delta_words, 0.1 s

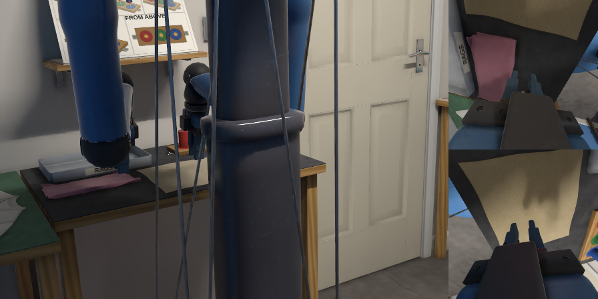R -99 403 1516, -8 98 15, -46 -17 87, 24. L -294 403 1417, -8 98 15, 46 17 -87, 24. Base. Camera 474, -1 25 97, 100 5 0

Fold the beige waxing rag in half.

R right 49 down 1 near 8 tipaway 0 L right 48 down 2 near 8 tipaway 0 B500500500
